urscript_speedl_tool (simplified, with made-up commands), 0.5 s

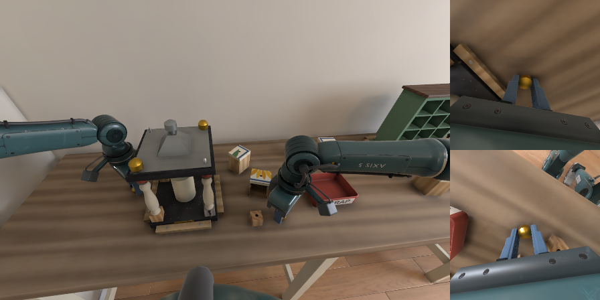R 151 439 269, 1 100 0, -68 0 -73, 25. L -274 439 359, 0 100 0, -77 -1 64, 25. Base. Head -7 39. Camera 456, 0 63 78, 100 0 0

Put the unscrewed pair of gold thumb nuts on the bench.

right: speedl(in_tool([0.002, -0.001, -0.011, 0.00, 0.00, 0.00]), a=5)
right: rq_move(166)
left: speedl(in_tool([0.002, 0.001, -0.006, -0.01, 0.00, 0.00]), a=5)
left: rq_move(165)
set_base([0.000, 0.000, 0.000])
set_head([0.00, 0.00])
